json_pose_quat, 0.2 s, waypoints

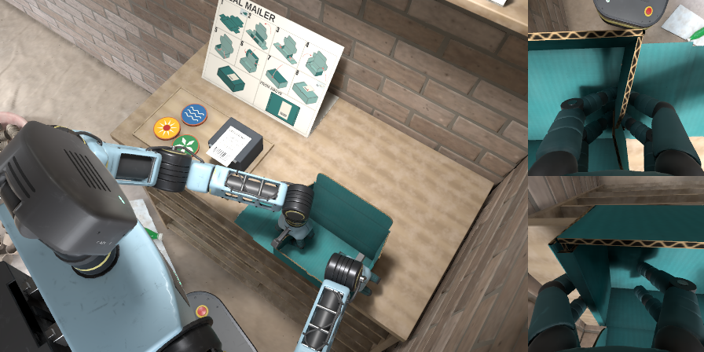R 497 -192 835, 39 1 -92, -24 97 -9, 52, tips 19 -34 131, 19 34 131, -19 33 131, -19 -34 131. L 443 -7 815, 1 0 -100, -20 98 0, 0, tips 18 9 128, 19 -4 128, -19 -6 128, -19 7 128. Base. Camera 117 -311 1989, 28 38 -88, 79 -61 -1
{"right": {"position": [0.497, -0.192, 0.835], "rotation": [0.195, -0.127, 0.972, -0.023], "gripper": 0.052, "thumb": [0.019, -0.034, 0.131], "index": [0.019, 0.034, 0.131], "middle": [-0.019, 0.033, 0.131], "ring": [-0.019, -0.034, 0.131]}, "left": {"position": [0.443, -0.007, 0.815], "rotation": [0.004, -0.102, 0.995, 0.000], "gripper": 0.000, "thumb": [0.018, 0.009, 0.128], "index": [0.019, -0.004, 0.128], "middle": [-0.019, -0.006, 0.128], "ring": [-0.019, 0.007, 0.128]}, "base": [0.000, 0.000, 0.000]}

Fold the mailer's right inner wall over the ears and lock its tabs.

{"right": {"position": [0.498, -0.192, 0.834], "gripper": 0.053, "middle": [-0.019, 0.034, 0.131]}, "left": {"position": [0.436, -0.008, 0.811], "rotation": [0.001, -0.100, 0.995, -0.002], "thumb": [0.018, -0.010, 0.118], "index": [0.019, 0.023, 0.108], "middle": [-0.019, 0.024, 0.108], "ring": [-0.019, -0.023, 0.108]}}
